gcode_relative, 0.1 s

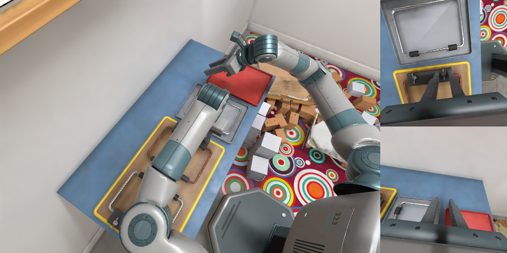R 667 -390 129, 67 3 -74, 4 -100 0, 34. L 537 -130 66, 0 0 -100, -100 -5 0, 30. Camera 442 141 735, 22 -38 -90, -84 -55 3

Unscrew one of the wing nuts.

T2 G91 G1 X0.8 Y-0.1 Z-1.1
